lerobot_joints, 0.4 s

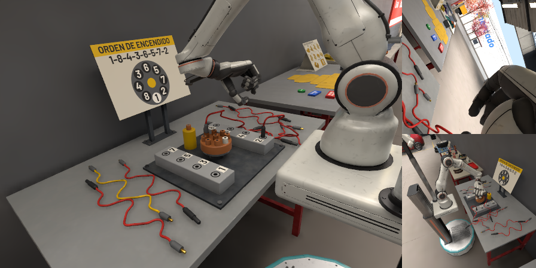R joints -6 24 112 -87 114 77, 434 -152 1048, -51 -31 -80, -3 -92 38, 15, tips 24 41 154, 24 93 157, 9 62 105, -14 57 94, -30 55 85. Torso joints 587. Base. Camera -5 645 1328, 61 -67 -43, -76 -64 -7
{"j1.pos": -6.4, "j2.pos": 23.8, "j3.pos": 112.1, "j4.pos": -86.7, "j5.pos": 114.3, "j6.pos": 77.0, "grip.pos": 11, "thumb_x.pos": 24.0, "thumb_y.pos": 41.0, "thumb_z.pos": 154.4, "index_x.pos": 24.2, "index_y.pos": 93.3, "index_z.pos": 156.6, "middle_x.pos": 8.7, "middle_y.pos": 61.6, "middle_z.pos": 105.0, "ring_x.pos": -13.7, "ring_y.pos": 56.6, "ring_z.pos": 94.0, "little_x.pos": -30.5, "little_y.pos": 55.5, "little_z.pos": 84.6, "t1.pos": 587.5, "forward.pos": 0.0, "left.pos": 0.0, "turn_left.pos": 0.0}

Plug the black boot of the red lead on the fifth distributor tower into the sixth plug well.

{"j1.pos": 0.9, "j2.pos": 30.1, "j3.pos": 98.1, "j4.pos": -84.3, "j5.pos": 122.0, "j6.pos": 85.1, "grip.pos": 11, "thumb_x.pos": 23.6, "thumb_y.pos": 40.7, "thumb_z.pos": 154.9, "index_x.pos": 23.8, "index_y.pos": 93.4, "index_z.pos": 156.6, "middle_x.pos": 8.6, "middle_y.pos": 61.8, "middle_z.pos": 105.3, "ring_x.pos": -13.7, "ring_y.pos": 56.7, "ring_z.pos": 94.1, "little_x.pos": -30.3, "little_y.pos": 55.5, "little_z.pos": 84.7, "t1.pos": 587.5, "forward.pos": 0.0, "left.pos": 0.0, "turn_left.pos": 0.0}
